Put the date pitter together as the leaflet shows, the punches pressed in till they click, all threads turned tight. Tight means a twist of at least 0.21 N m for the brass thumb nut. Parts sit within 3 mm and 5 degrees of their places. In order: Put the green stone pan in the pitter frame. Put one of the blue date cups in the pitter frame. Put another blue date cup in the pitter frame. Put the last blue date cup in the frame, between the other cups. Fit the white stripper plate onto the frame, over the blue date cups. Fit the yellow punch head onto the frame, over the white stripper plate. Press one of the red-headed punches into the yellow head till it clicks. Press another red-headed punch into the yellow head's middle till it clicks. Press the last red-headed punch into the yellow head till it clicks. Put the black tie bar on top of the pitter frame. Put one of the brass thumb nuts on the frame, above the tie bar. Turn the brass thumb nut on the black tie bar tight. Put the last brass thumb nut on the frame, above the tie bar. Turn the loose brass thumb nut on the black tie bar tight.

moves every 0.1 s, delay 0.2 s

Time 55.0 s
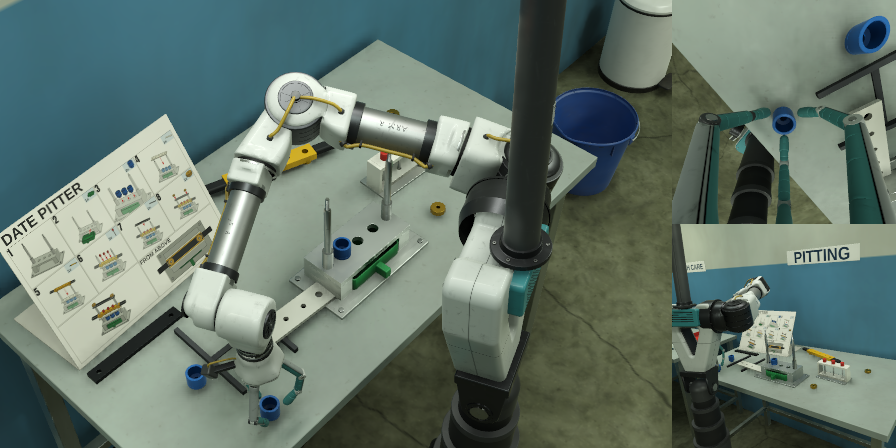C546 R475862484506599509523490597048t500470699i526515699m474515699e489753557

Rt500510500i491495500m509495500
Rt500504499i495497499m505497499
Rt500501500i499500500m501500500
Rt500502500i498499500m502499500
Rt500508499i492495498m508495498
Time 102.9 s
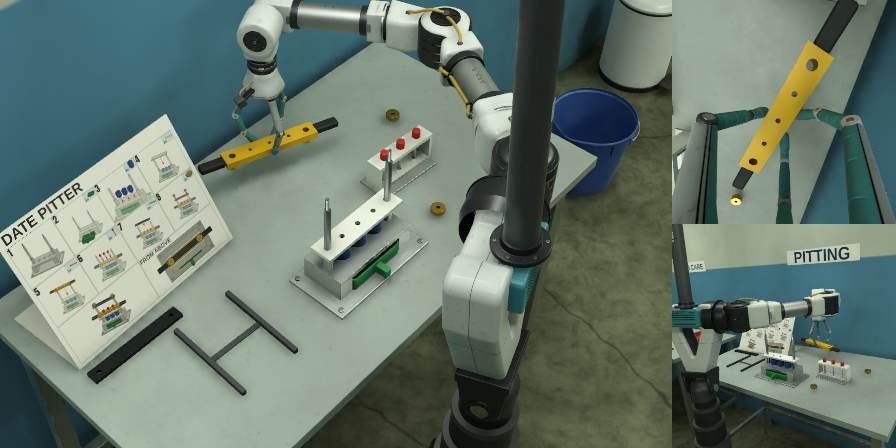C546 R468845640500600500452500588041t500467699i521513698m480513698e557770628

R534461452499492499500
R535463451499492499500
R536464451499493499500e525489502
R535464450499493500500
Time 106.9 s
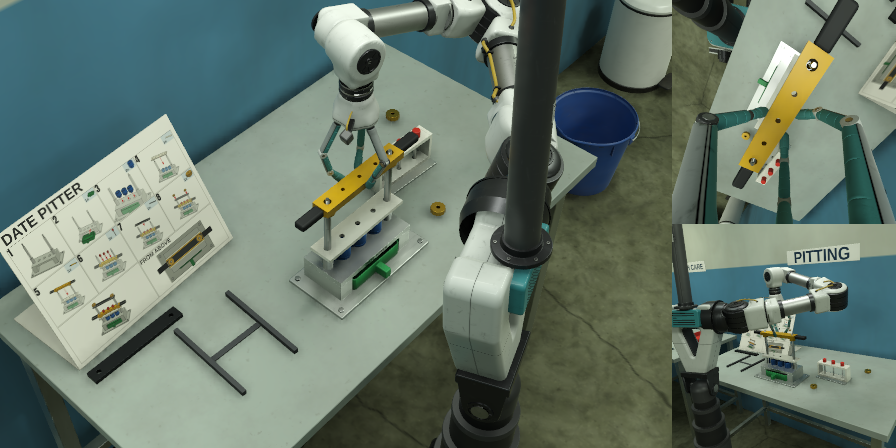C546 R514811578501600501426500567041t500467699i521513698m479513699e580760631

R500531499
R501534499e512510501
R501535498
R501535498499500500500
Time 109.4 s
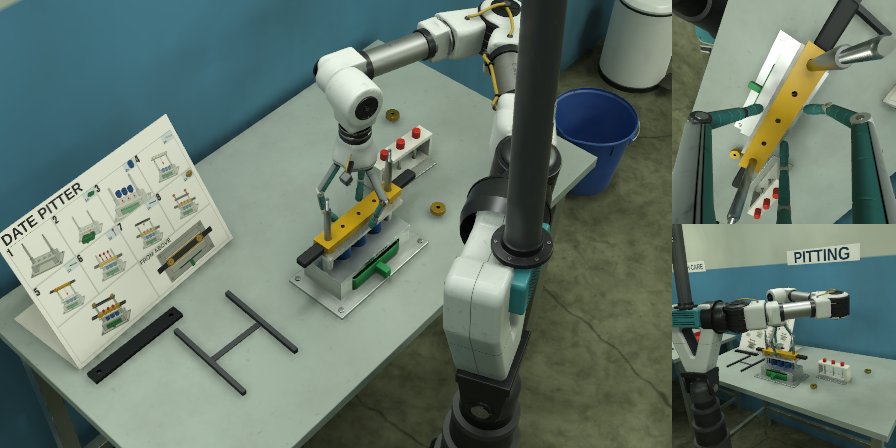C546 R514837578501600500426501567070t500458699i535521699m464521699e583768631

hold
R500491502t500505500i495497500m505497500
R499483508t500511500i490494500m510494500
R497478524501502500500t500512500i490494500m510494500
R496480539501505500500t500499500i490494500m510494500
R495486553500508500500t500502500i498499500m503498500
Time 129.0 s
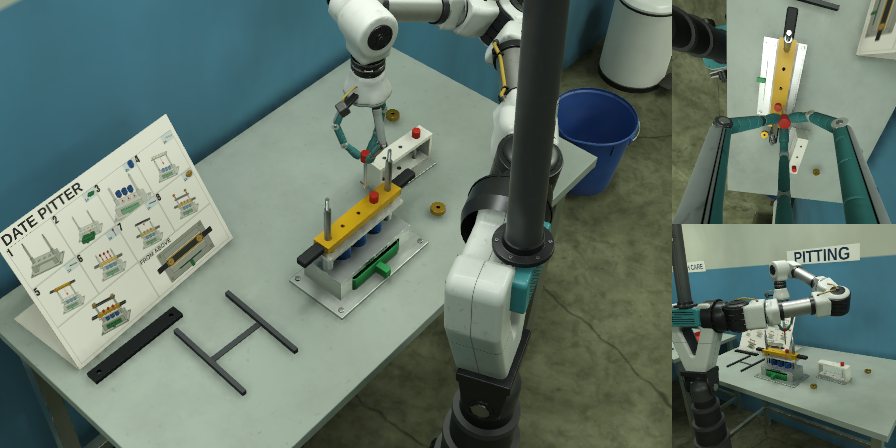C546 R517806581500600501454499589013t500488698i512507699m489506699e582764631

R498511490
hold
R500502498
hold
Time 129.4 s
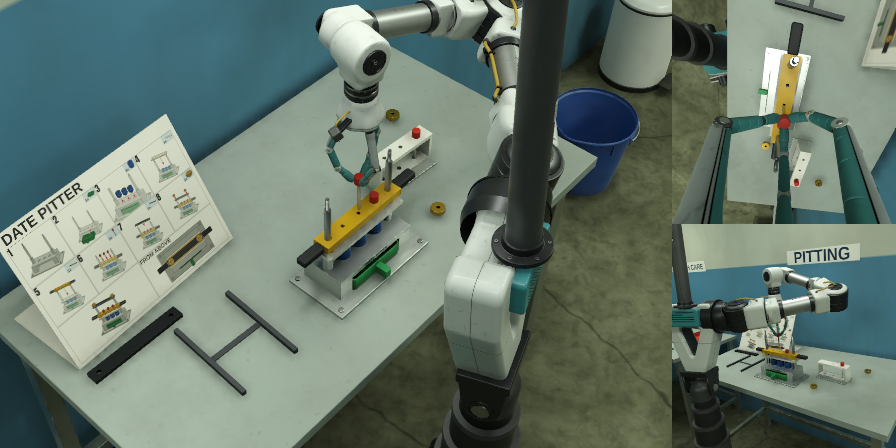C546 R516811576500600500454500589013t500487698i512507699m489506699e580761631

hold
hold
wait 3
R501502498502499501500
R502505498503499501500
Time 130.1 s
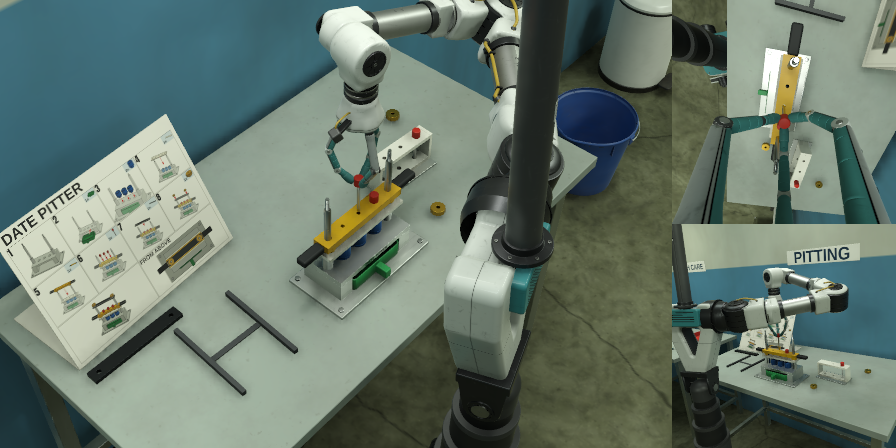C546 R515812576500600500454500589013t500487698i512507699m489506699e581761631

R502507498503499501500i479489491m521490491
R501508498
hold
R501503498
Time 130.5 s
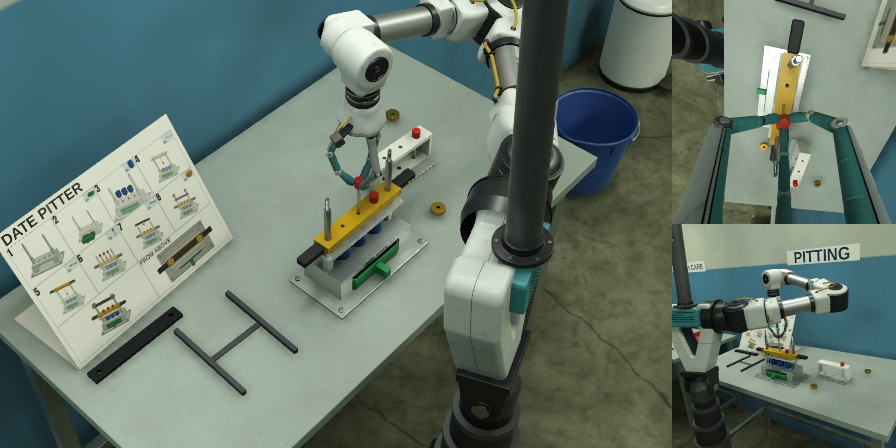C546 R516814576499600503453497588013t500487698i512507699m489506699e581761631

hold
hold
hold
R500508499t500517494i474486488m526486488
R500517499t500529487i460478477m540478477
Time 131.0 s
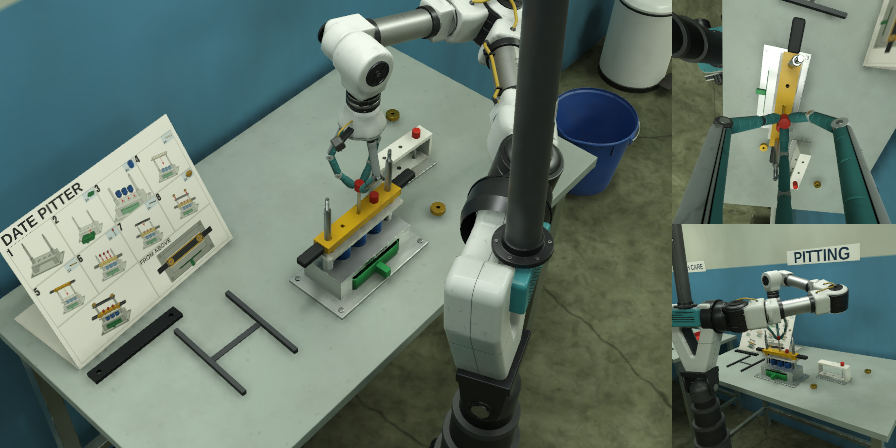C546 R516815576499600503453497588013t500488698i512507699m489507699e581762631

R500527499t500535483i453474470m547474470
R500531499500501500500i452473469m547474469
R500532499
R501530499m548473469
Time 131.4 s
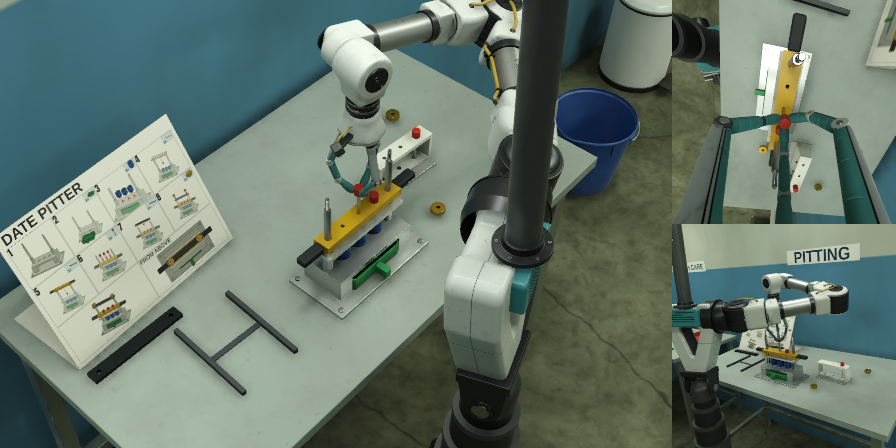C546 R516820576499600503453497588011t500489697i511508699m490506699e581763631

R501525499
R500521498
R500517498500500501500
R500515499
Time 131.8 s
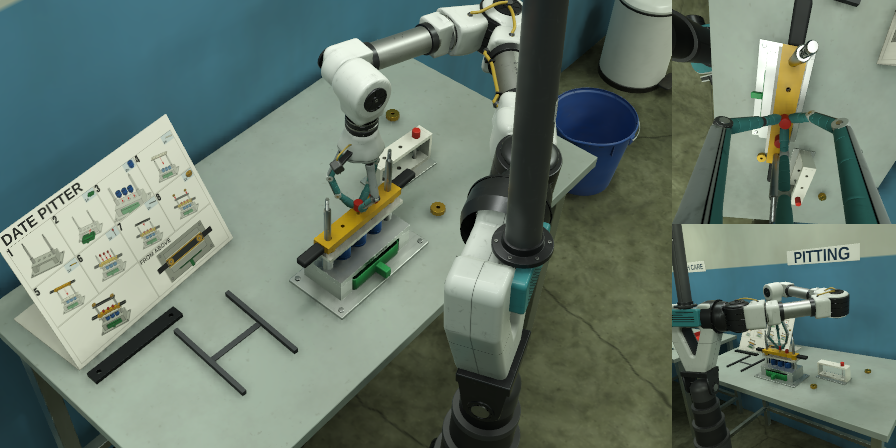C546 R516830576499600503454497589011t500489697i511508699m490507699e583767631

R500514499t500535483i454472471m546473470
hold
R499509500
R499503500
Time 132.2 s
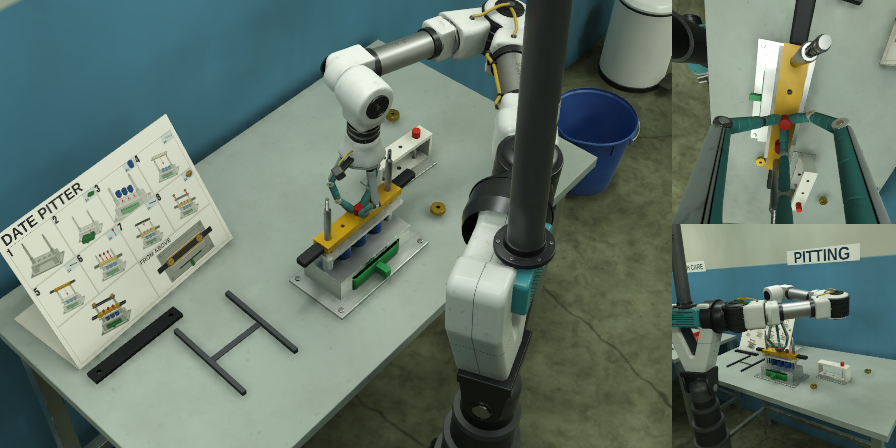C546 R516833576498600503454496589011t500489697i511508698m490506698e584768631

R500499500
R500495500
R500495499
R500495499
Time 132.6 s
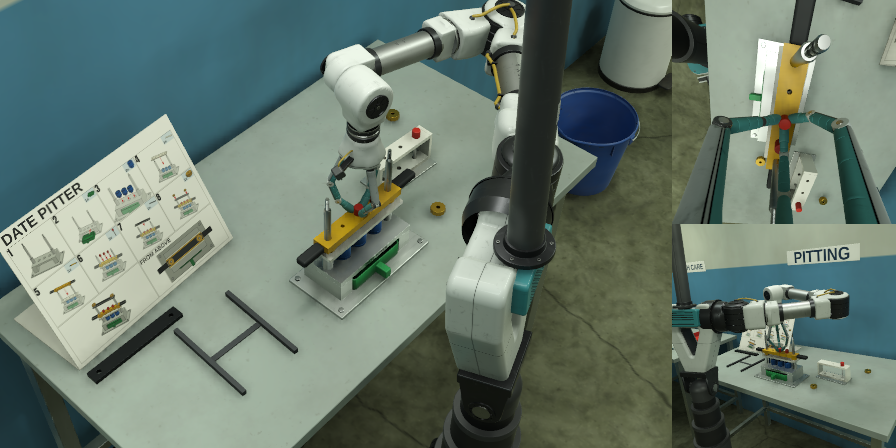C546 R516833576498600503454497589011t500489697i511507698m490506698e584768631

hold
hold
hold
R500497498t500518493i475485488m525486488
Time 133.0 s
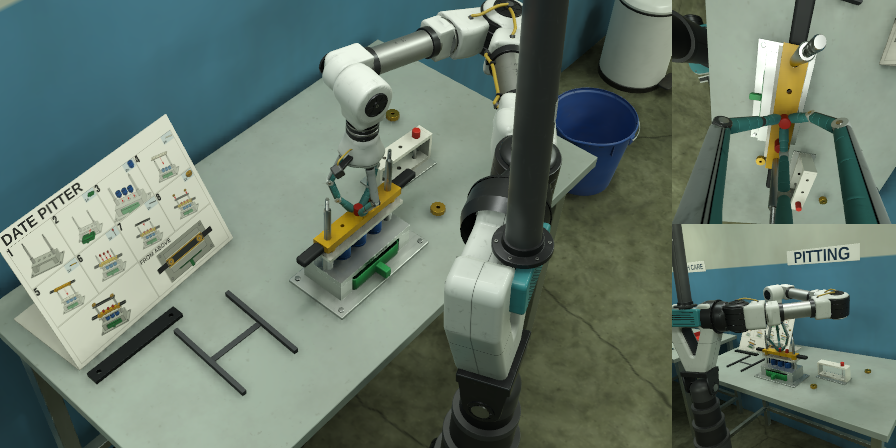C546 R516832576499600503454497589011t500489697i511507698m490506698e583768631

R500499499t500501500i500500501m500500501
Rt500499500i501500500m499500500
Rt500499500i501501500m499501500
Rt500499499i501501499m499501499
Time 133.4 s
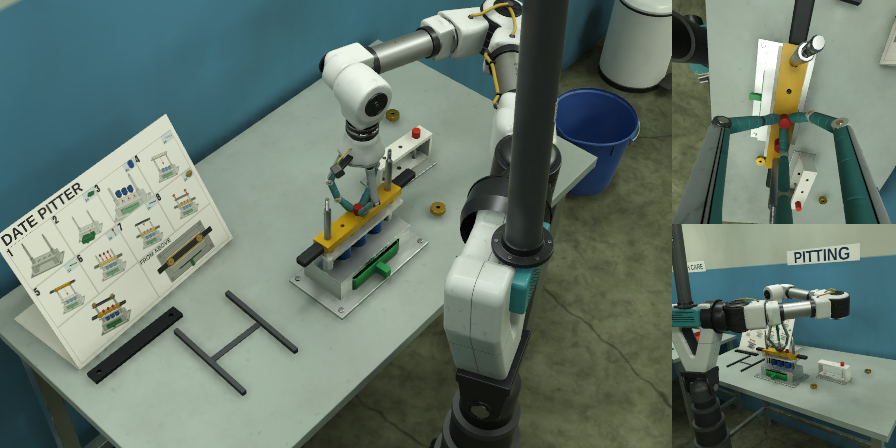C546 R516832576499600503454497589014t500487698i512508699m488506699e583768631

Rt500499499i502501499m499501499
hold
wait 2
R501488499t500499500i501501500m499501500
R501477502
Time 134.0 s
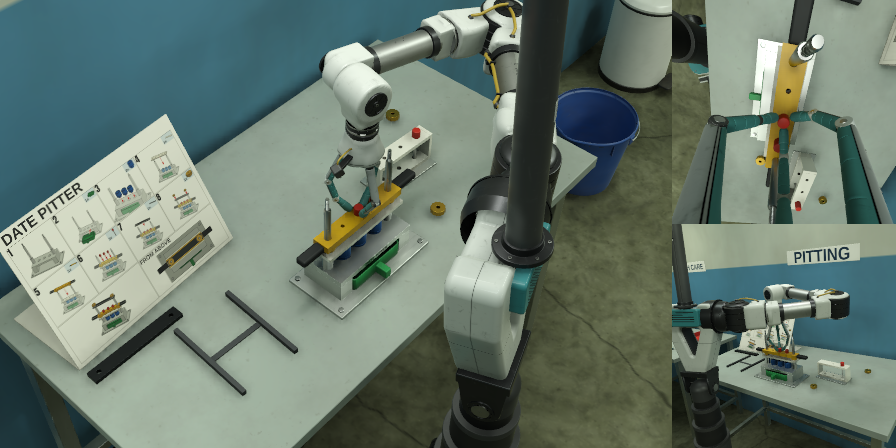C546 R516832576498600503454497589020t500484697i515509698m486508698e583768631

R502465515
R504460530500501500500t500498501i502501501m497502501
R506466547500505500500t500497502i503501501m496502501
R508475558500509499500t500497502
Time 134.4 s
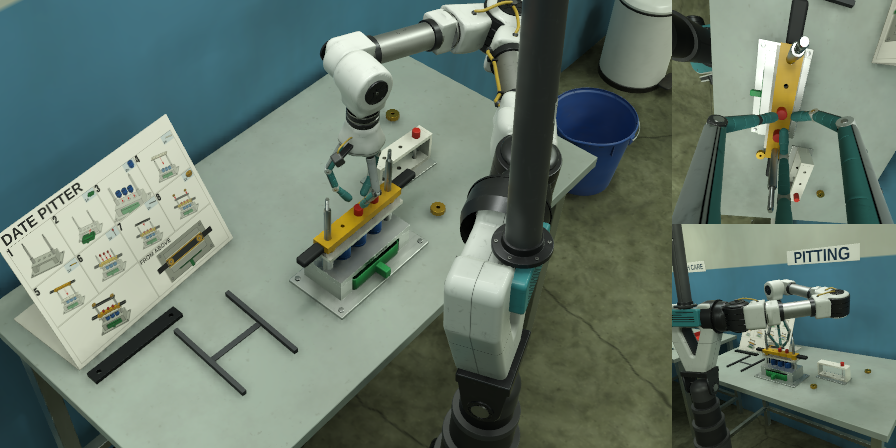C546 R516825579498600503454497589022t500483697i516510698m485508698e584767631

R509487565500511499500t500497501
R509493567500511499500
R511499568500510500500
R514502567500510500500
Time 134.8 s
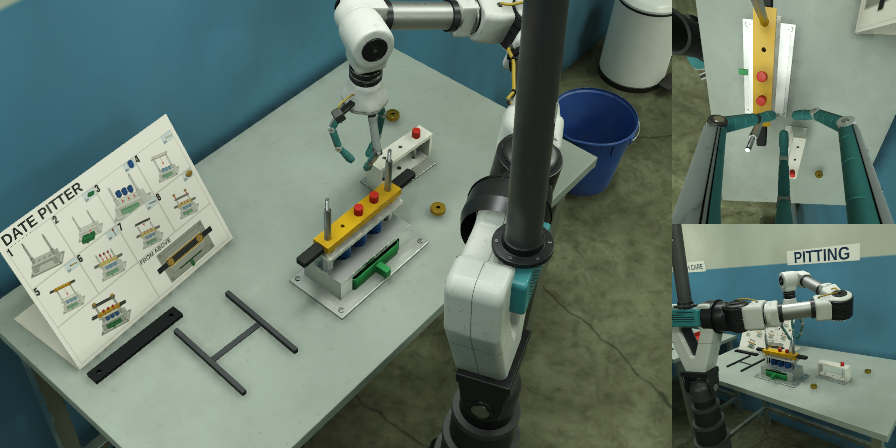C546 R518817598499600502462498593029t500479699i518511699m482510699e596766630

R518506566500510500500
R523510563500510500500
R530515558500509500500
R537520553501509500500e538506487
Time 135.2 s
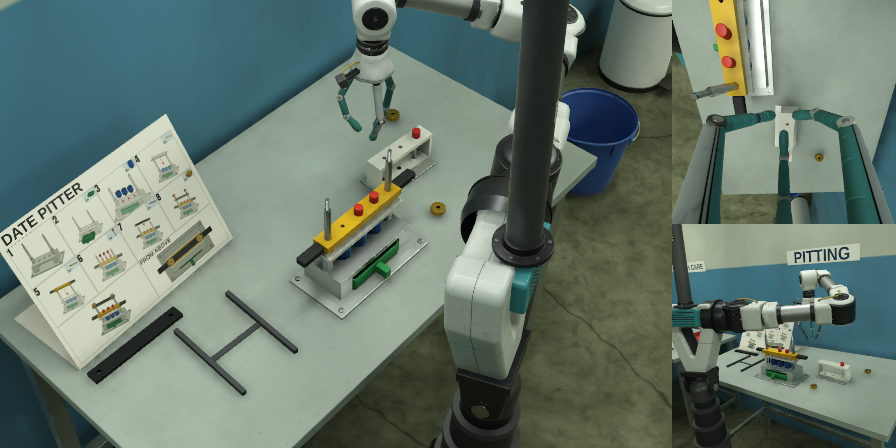C546 R522818620500600500473499596029t500478699i518511699m482510699e607767628

R543526546501509500500e541507484
R546530539500510499500
R546535534500509500500
R543538528500508500500e533505483
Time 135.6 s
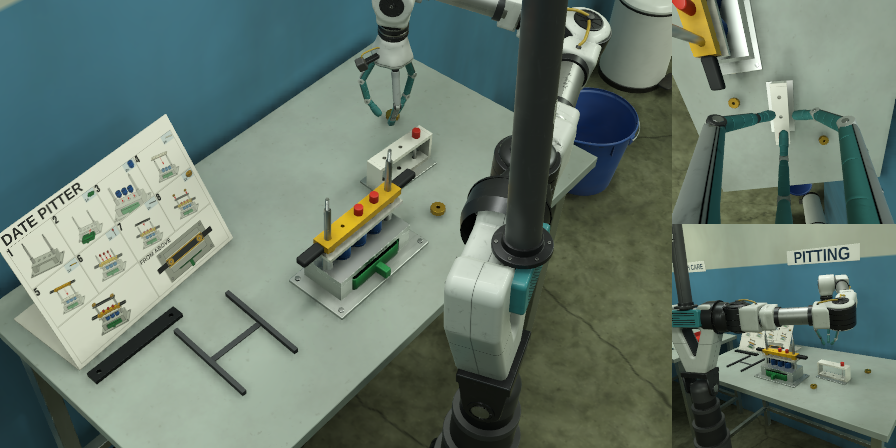C546 R534826638500600500483500599029t500478699i518511699m482510699e619769624

R533538520
R521533512501503500500
R510522505
R504511501
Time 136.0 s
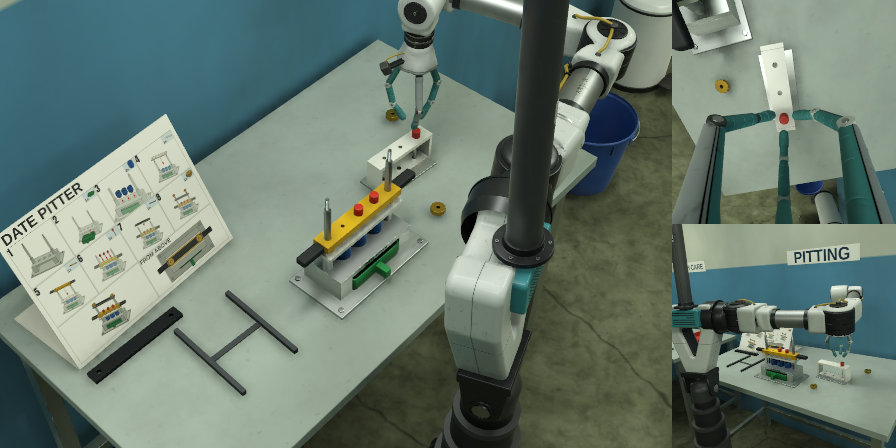C546 R547838647500600500492500600030t500478699i518511699m482510699e630770618

hold
hold
hold
hold
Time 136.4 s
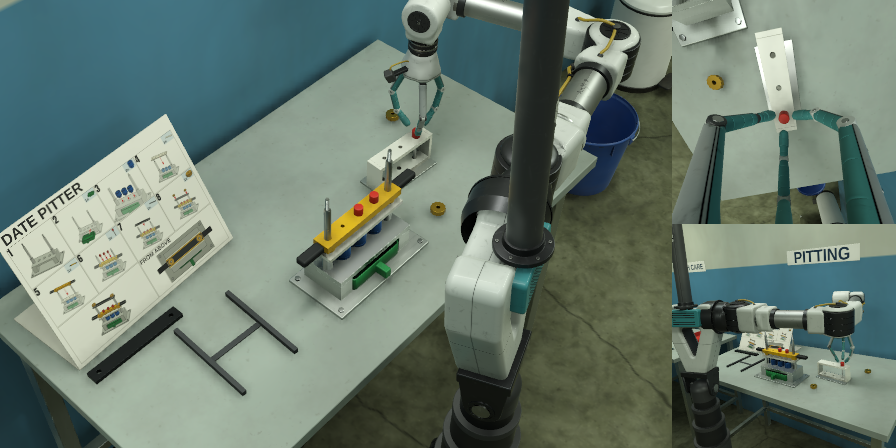C546 R549843649500600500492500600030t500478699i518511699m482510699e632771617

hold
R500502499
R500505499
R500508499
R500508499
R501508499
R501507499
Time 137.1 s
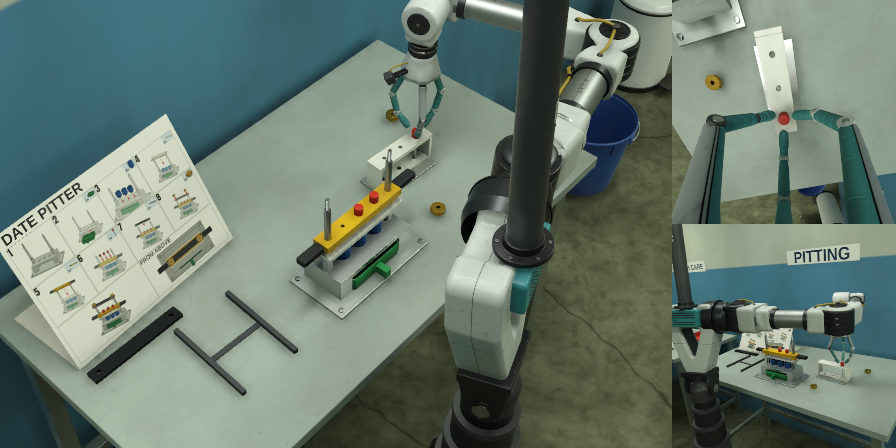C546 R548844649500600500492500600030t500478699i518511699m482510699e632771617

hold
hold
hold
hold
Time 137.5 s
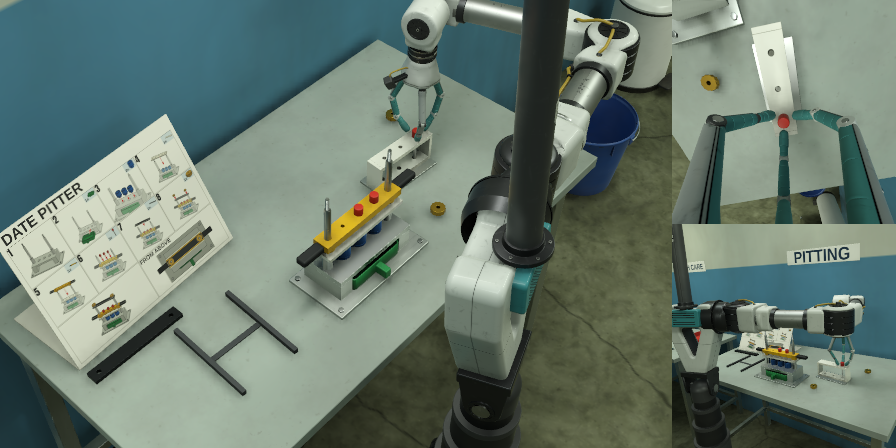C546 R548847649500600500492500600030t500478699i518511699m482510699e632770617

Rt500504500i496498500m503498500
hold
Rt500504500i496498500m503498500
Rt500504500i496498500m503498500
Ri496498500m503498500
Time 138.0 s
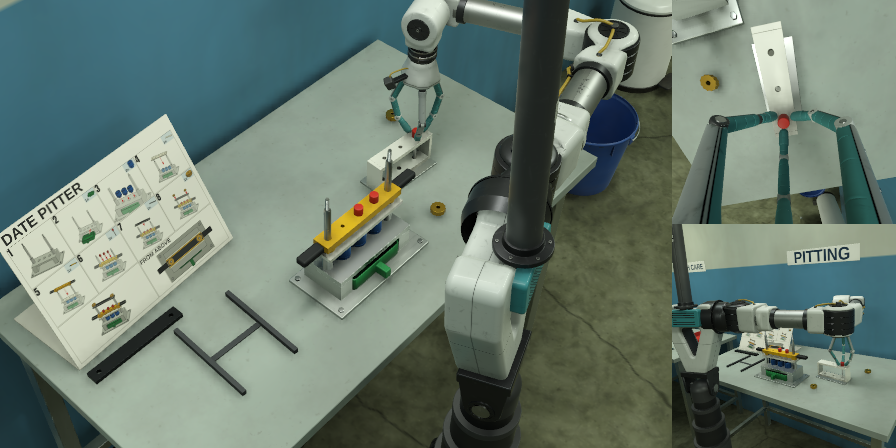C546 R549847649500600500492500600023t500482699i515509699m484509699e632770617

Rt500504500i496497500m503498500
Rt500504500i500499500m504498500
Rt500502500i497498499m503499500
Rt500507497i489493495m510495496
Rt500510496i484491493m514492494
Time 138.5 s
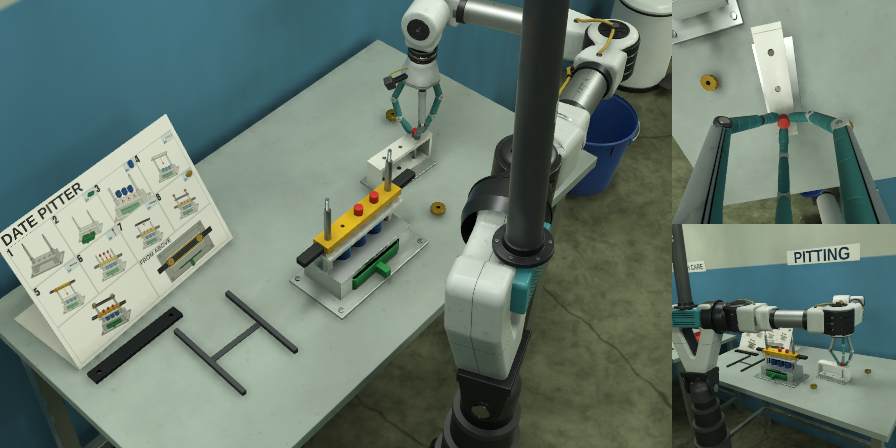C546 R549847649500600500492500600016t500486700i512507700m487507699e632770617

hold
Ri486492495
hold
hold
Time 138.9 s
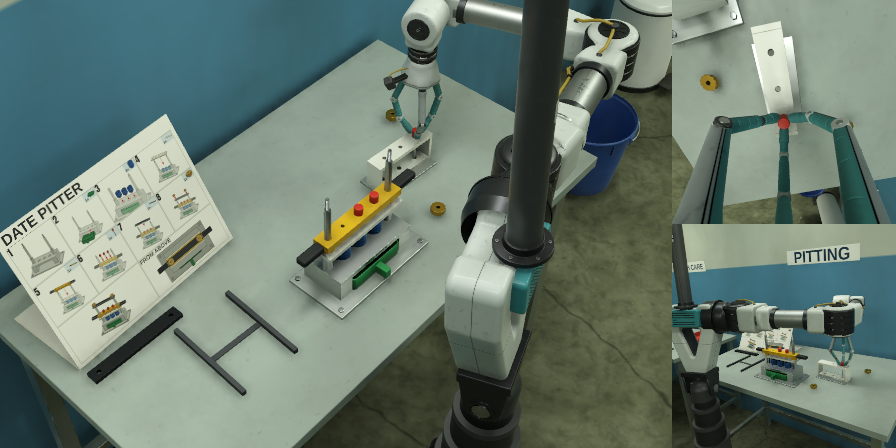C546 R549847649500600500492500600013t500487699i511507699m489507699e632770617

hold
Re499494500
hold
Re499487500
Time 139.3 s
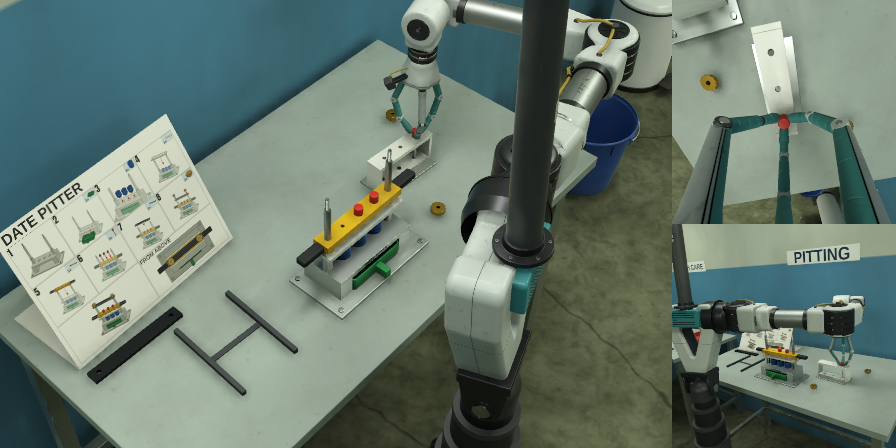C546 R549847649500600500492500600013t500487699i511507699m489507699e632770617

Re498487501
Re497485501
Re497486501
Re498485500
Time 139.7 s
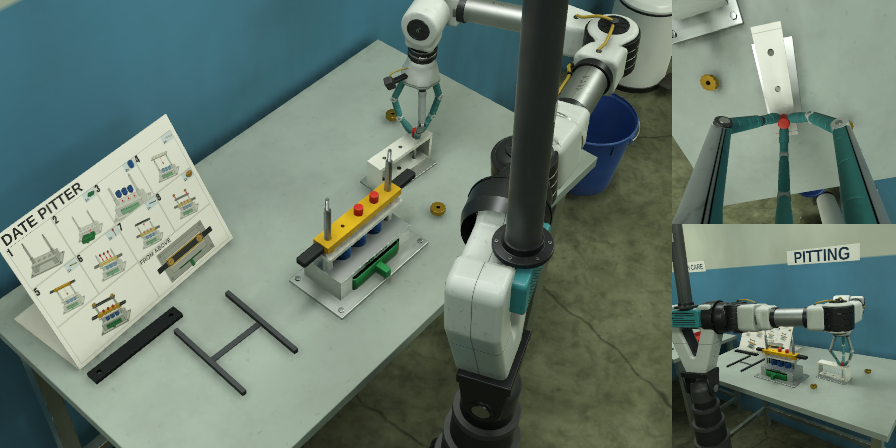C546 R549847649500600500492500600013t500487699i511507699m489507699e632767617

Rm512492495e498486500
Re497484500
Re497485500
Re496483500
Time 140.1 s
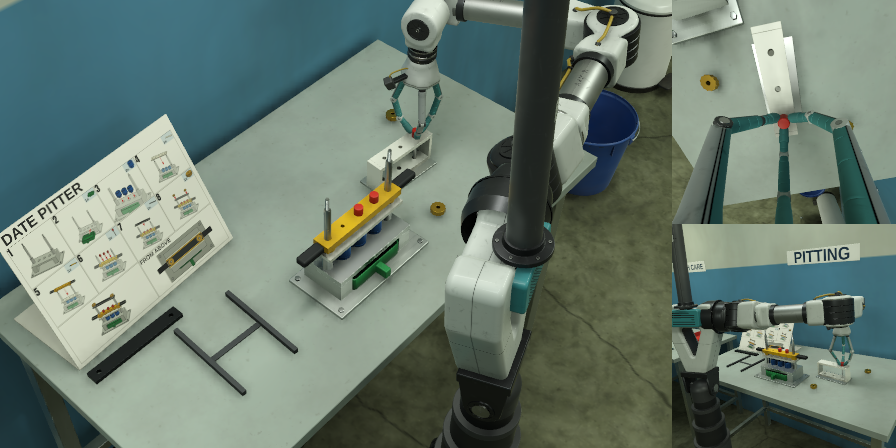C546 R548847649500600500492500600013t500487699i511507699m488506699e631762617

Re496484500
Re495482500
Re494481500
Re493480500
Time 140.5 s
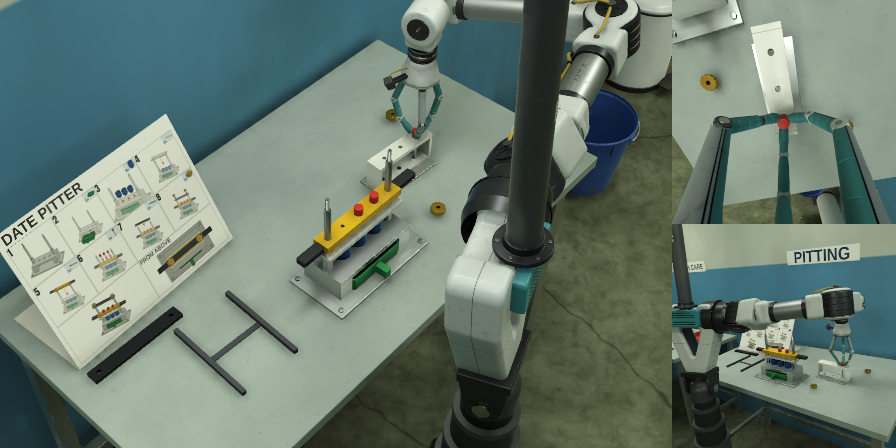C546 R549847649500600500492500600013t500487699i511507699m488506699e630757617

Re492481500
R500491498
R500481499
R500465498
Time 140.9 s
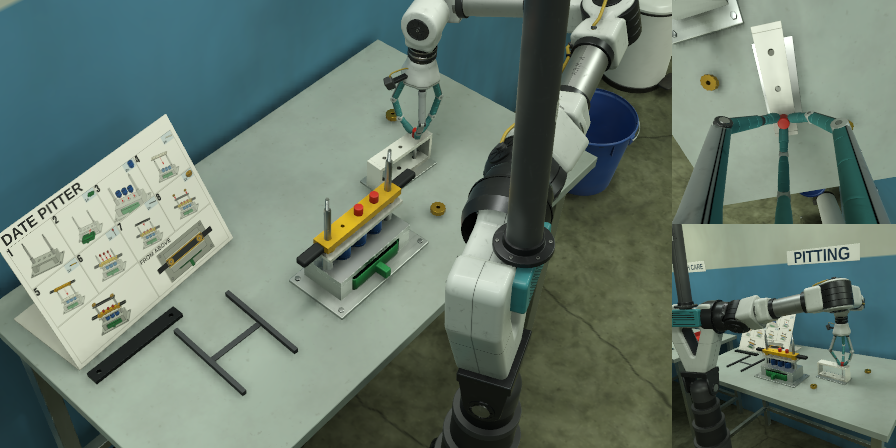C546 R549847649500600500492500600013t500487699i511507699m488506699e629750616

R500450498
R498440495
R496435490e503487494
R492436481e500489496
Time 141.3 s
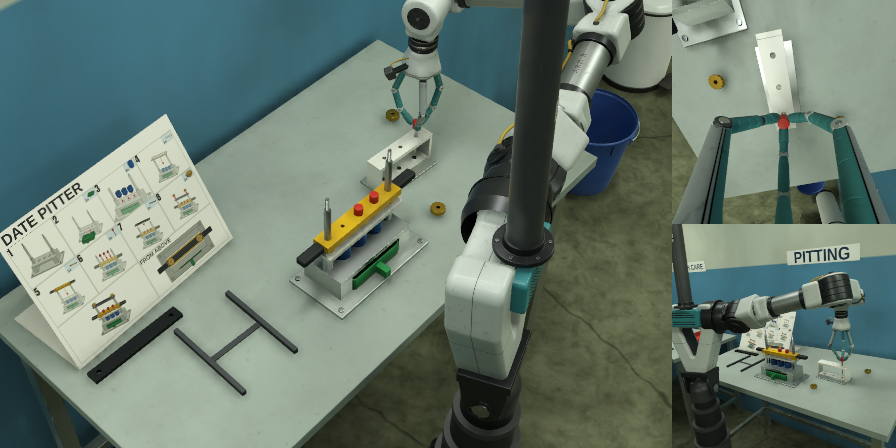C546 R548839649500600500492500600013t500487699i511507699m488506699e629746615

R488439473e496491499
R483446464499499500500t500511496i485492494m515491493
R479453456i485491494
R476461450t500509497i487492495m513492495
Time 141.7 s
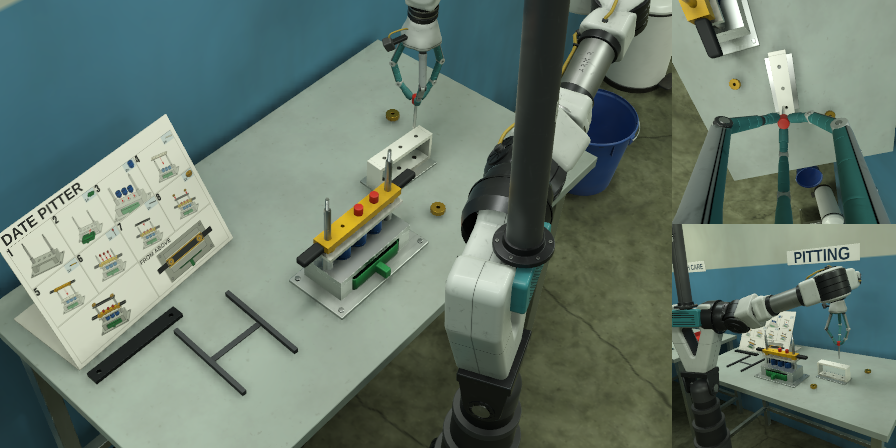C546 R546818644500600501492499600013t500487699i511507699m488506699e630742613

R474467446500499500500m513492495
R472473443500499500500e477503513
R471477442500498500500e474494511
R470482441e473479505
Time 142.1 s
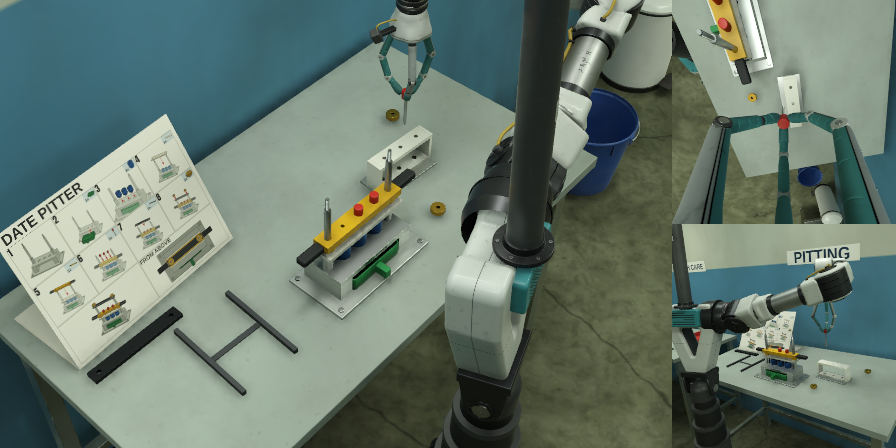C546 R539804629500600500491500600013t500487699i511507699m488506699e626742615

R470487440t500510497i486492495e472466499
R470493438499499500500t500512496i484491493m516491493
R469499438t500513495i482490492m518489492e467462495
R469505439499498501500t500514495i481489492m519489492e463465494
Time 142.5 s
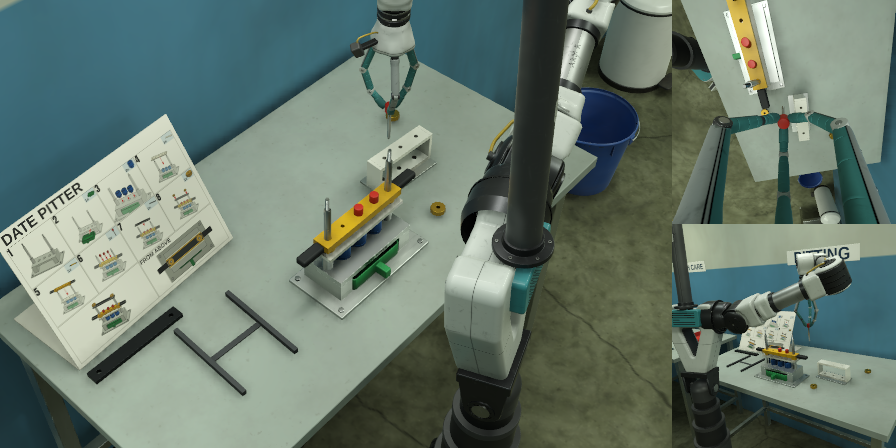C546 R529799611501600501490499599013t500487699i511507699m488506699e617735617

R469511440
R470515440i481488492m519488491
R471517441499499501500
R473519446
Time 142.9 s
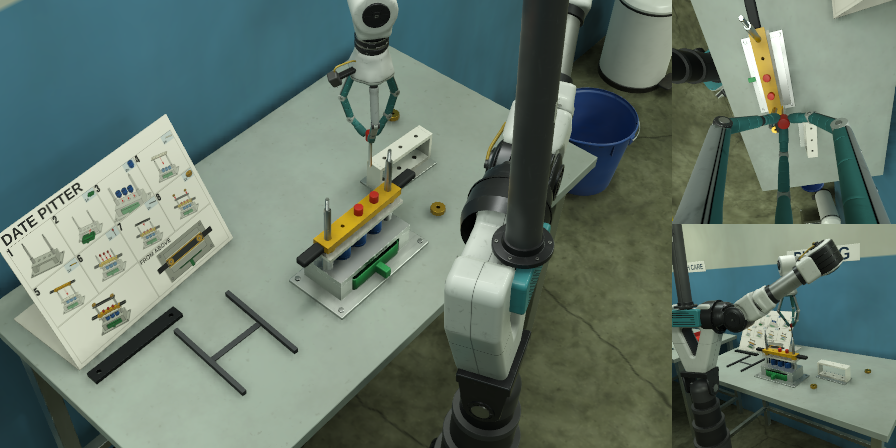C546 R520800591501600501488499599013t500487698i510507699m488506699e604720614

R477521453499499501500
R483520465
R490518478
R495512488i482489492m518490492
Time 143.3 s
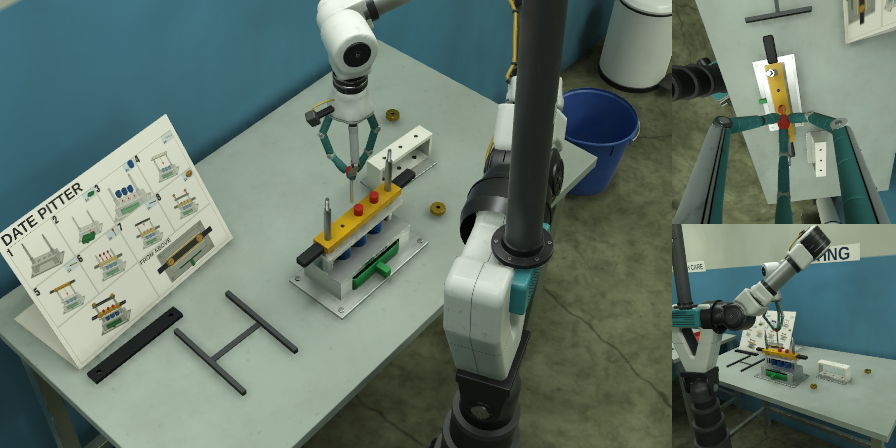C546 R511806573502600500487500599013t500487698i510507699m488506699e587709609

Rt500509497i487492495m513493495
R500502498
hold
hold
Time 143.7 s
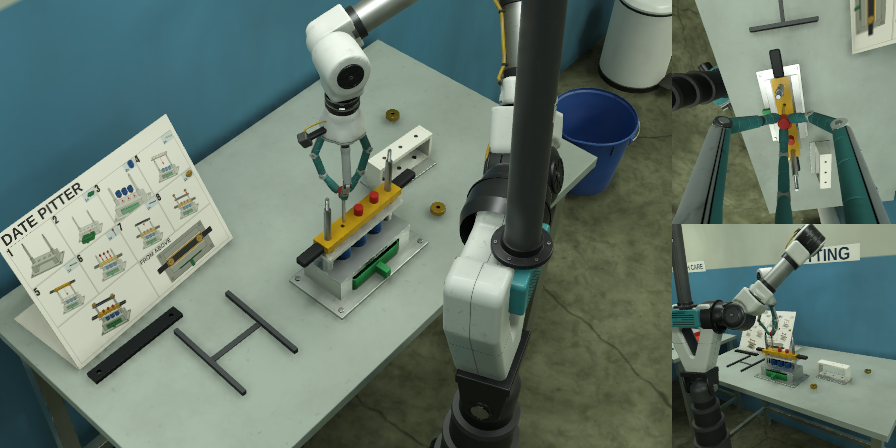C546 R508811567501600500487500599013t500487698i510507699m488506699e580706607

hold
hold
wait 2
R500502498502500501500
R500506497503499502500
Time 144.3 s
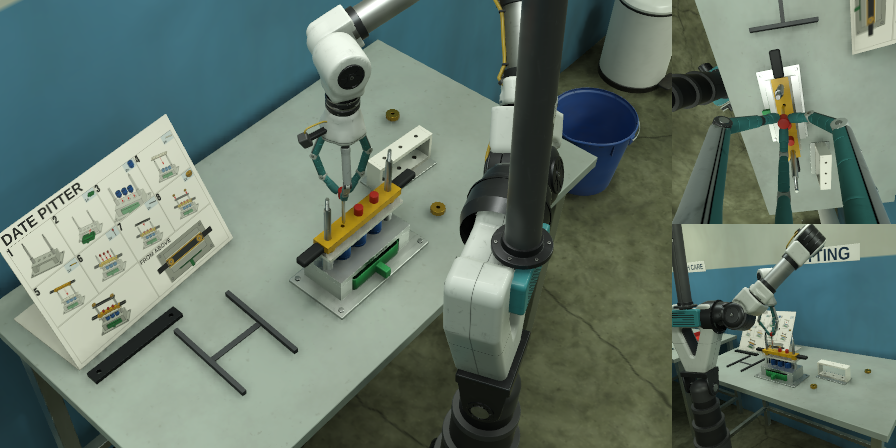C546 R508812567501600500487501599013t500487698i511507699m488506699e580707607

R500509497
R500509498
R500506499501500501500
hold
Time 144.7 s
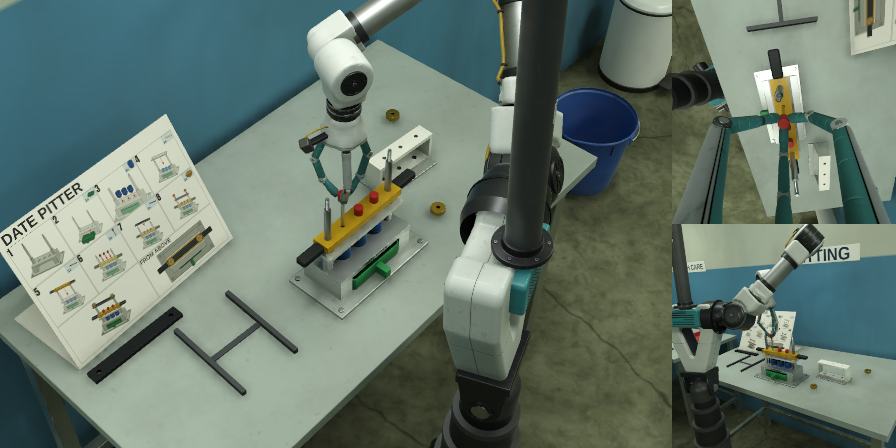C546 R508814567499600502486498599013t500487698i511507699m488506699e579706607

R501500498
hold
hold
hold
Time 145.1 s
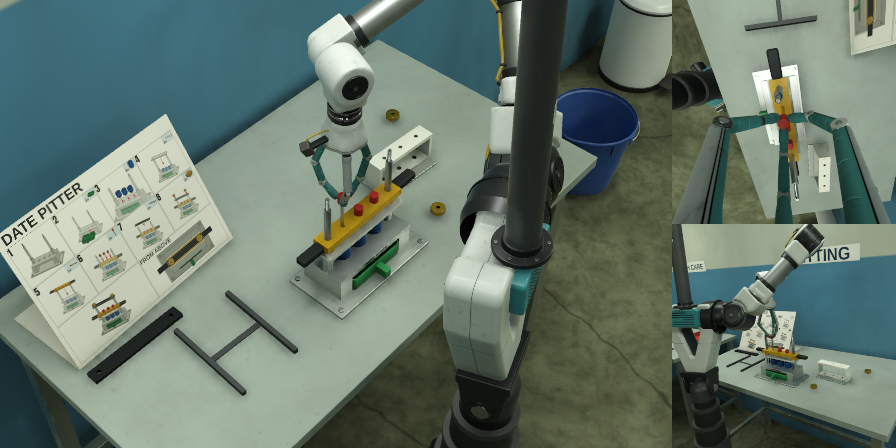C546 R508815567498600503486497599013t500487698i511507699m488506699e579706607

R500508499t500516494i478486490m522487490
R500518499t500525490i468480483m532481483
R500527499t500526489i467480482m533480482e487514511
R500531499499500500500e486521516
R500531499e486522516
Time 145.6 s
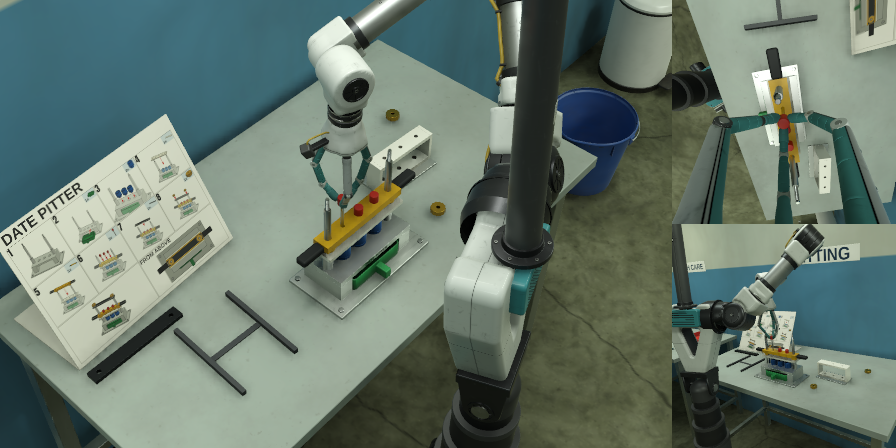C546 R508818567498600503486497599012t500487698i510506699m489506698e577706607

R501530499m533480482
R501526498
R501521498
R501518498e491510506
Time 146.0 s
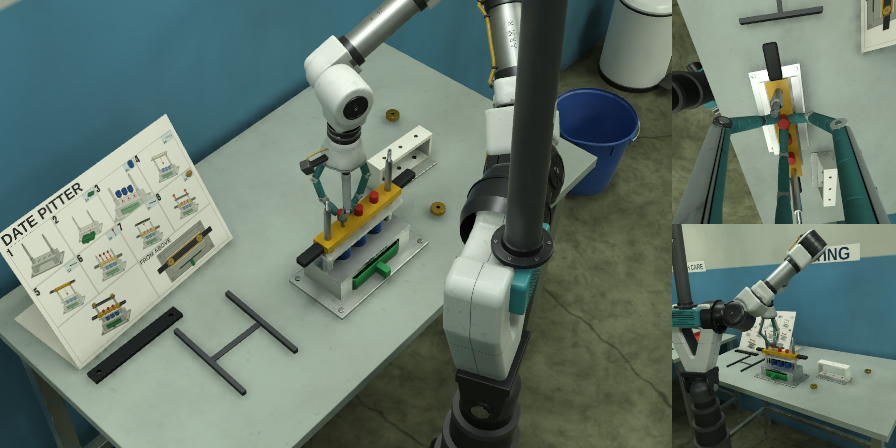C546 R507828567498600501486498599012t500488698i510507699m489506698e572712611

R501516499e493513508
R501515499t500529487i463477478m537479479e494513508
Rt500532485i459474475m542476476e496512507
R500508500t500535483i455472471m546473472
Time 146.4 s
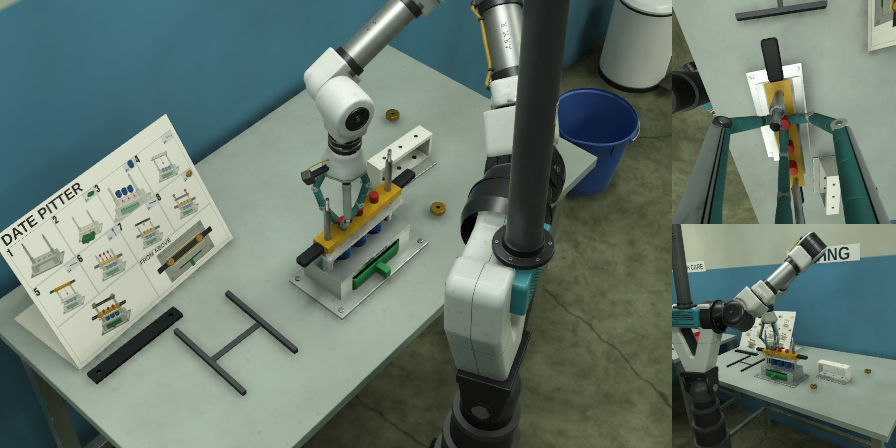C546 R508833567498600502486498599012t500488697i509508698m489507698e569714612

R500503500e503511507
R500498500e506509507
R500495500
R501494499
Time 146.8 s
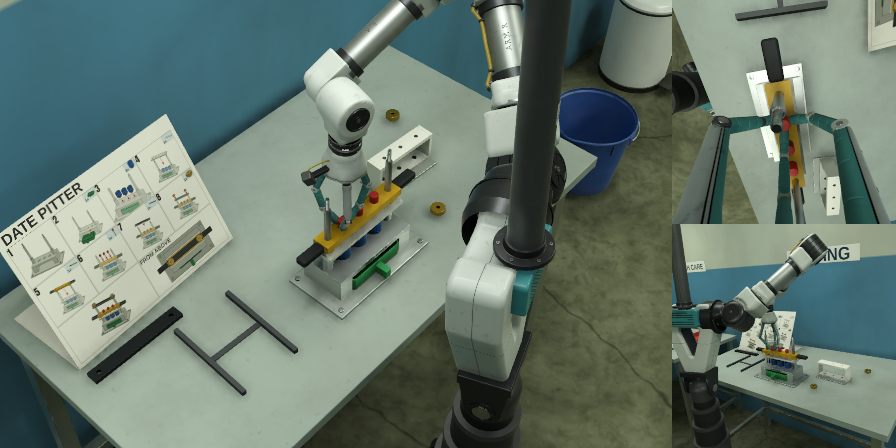C546 R508833567498600502486498599011t500489696i509508698m489507697e569715613

R501495499
hold
hold
hold
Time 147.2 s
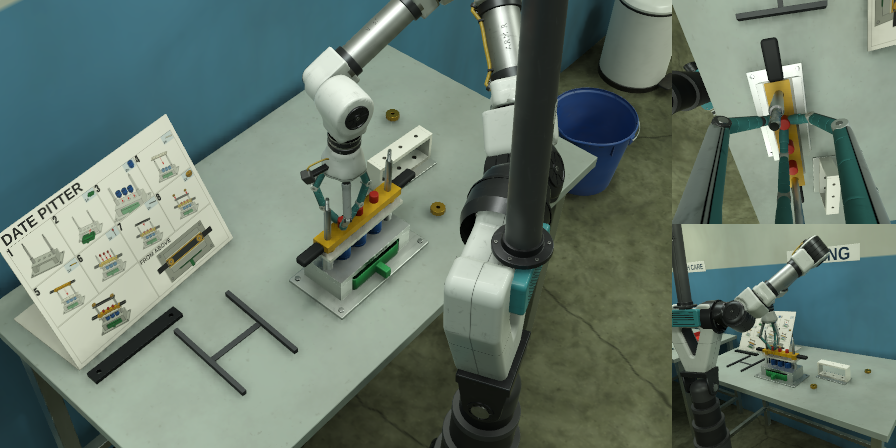C546 R508832567498600502486498599011t500489697i509508698m489506697e570716614

hold
R500498499t500518493i476485488m525486489
R500499499t500499500i500500501m500500501
Ri501500500m499500500
Rt500499500i501501500m499501500
Rt500500499i501501499m499501499
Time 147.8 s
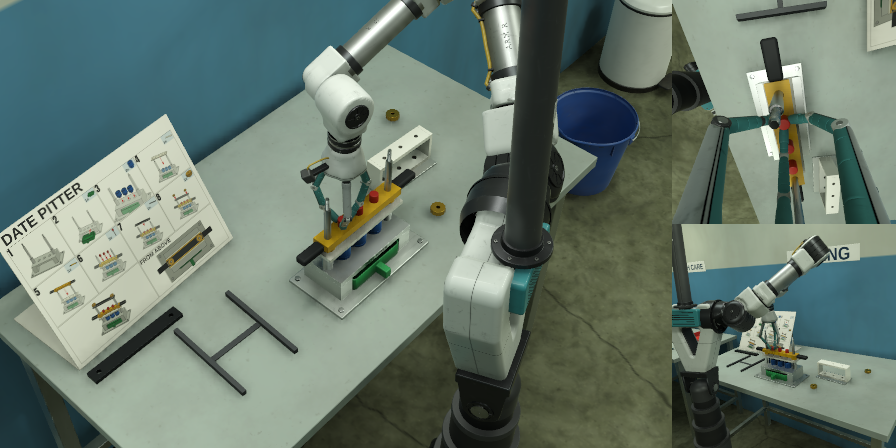C546 R508832567498600502486498599013t500487697i510508698m488507698e570716614

hold
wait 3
R501491498
R501480498t500501500
R501465498
